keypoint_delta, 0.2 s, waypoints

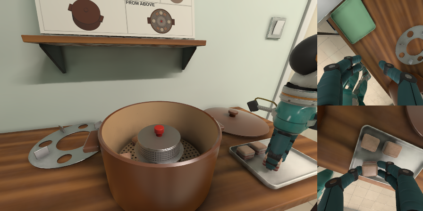R 281 235 237, 0 100 0, 77 0 64, 31, tips 0 -25 145, 12 24 147, -12 23 147. L -381 70 103, 0 100 1, 39 -1 92, 39, tips 0 29 146, 12 -28 146, -12 -28 146. Base. Head -14 22. Camera 275, 0 37 93, 100 0 0

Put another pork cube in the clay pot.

R495463502511499509489499489t500506499i500496499m500494499 L500500500498499495501499504t500500500i500501501m500500500 B500500500 E501500
